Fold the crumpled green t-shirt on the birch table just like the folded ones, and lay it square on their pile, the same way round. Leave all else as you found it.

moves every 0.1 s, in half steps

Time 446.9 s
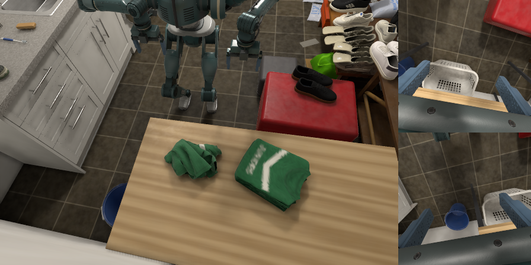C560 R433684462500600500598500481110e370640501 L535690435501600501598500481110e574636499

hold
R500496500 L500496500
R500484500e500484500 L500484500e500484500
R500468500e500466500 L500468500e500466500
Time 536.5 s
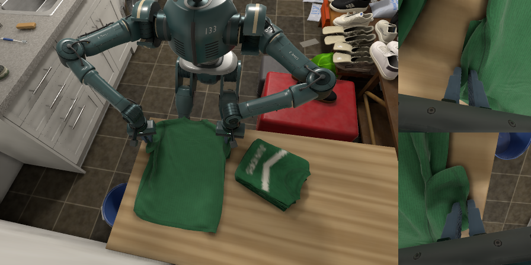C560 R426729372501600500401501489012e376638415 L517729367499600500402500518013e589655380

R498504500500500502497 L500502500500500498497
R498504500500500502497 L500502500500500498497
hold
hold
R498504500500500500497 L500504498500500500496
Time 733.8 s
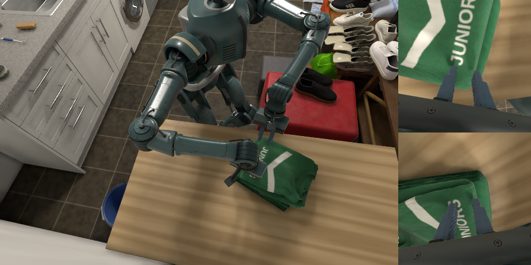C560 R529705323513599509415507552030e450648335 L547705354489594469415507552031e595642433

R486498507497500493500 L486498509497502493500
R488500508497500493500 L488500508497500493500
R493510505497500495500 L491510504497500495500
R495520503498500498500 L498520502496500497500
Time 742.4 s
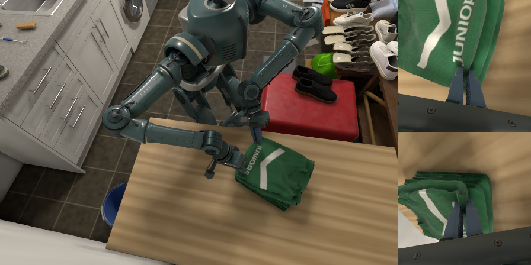C560 R525709326548587488425548545008e426650349 L543710356521583449425548546008e585634429

R500506500502500502500 L500506500500500502500
R498500502503500505510 L500500500501500504510
R498498502503500505500 L500498502503500507500
R498498500503500505511 L498498502505500507511
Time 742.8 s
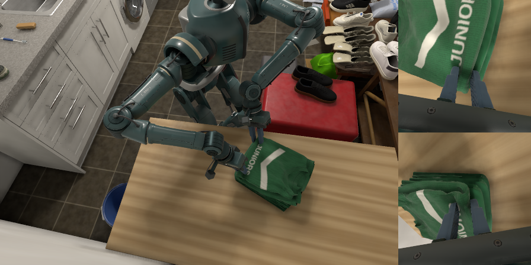C560 R525710326545589490423545546025e427650348 L543710356518585450424544547025e586634429

R498494500505500507500 L496494501507500507500
R498492502506500511511 L496490501506500509511
R497490504506500511500 L498490502506500511500
R498488502506500511500 L500488502506500511500
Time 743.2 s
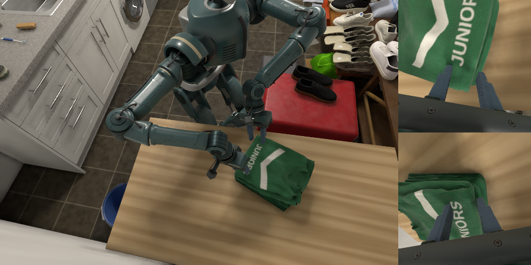C560 R524708326538592493420537548040e430650346 L543708356512588454421536549040e588635430

R500474498509500514500 L500472500507502514500e514490511
R505458497511500517500 L504458499509502516500
R507450497509500516500 L507450495511500517500
R507454497509500516500 L507452495511500515500
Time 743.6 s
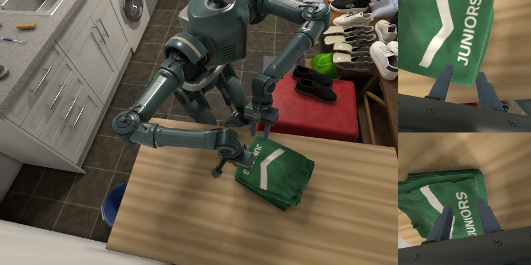C560 R525699326527596500417523550040e436650342 L544699356501592461417523551040e591633433

R505470497 L504470499506500509500
hold
hold
hold
hold
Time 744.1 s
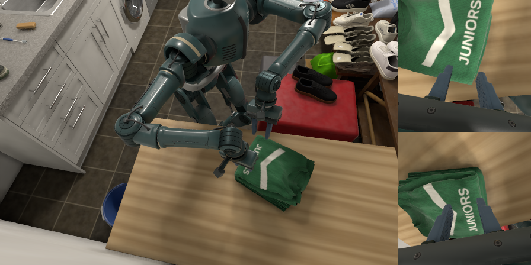C560 R525696325525597502416520551040e439649340 L544696356499593462417520552040e592633434

hold
R526500485503500505497e534488483 L528500483499500504497e500500498
R553502470505502507500 L556500467500500510500e521522508
R567500463504502509500 L567500463500500512495
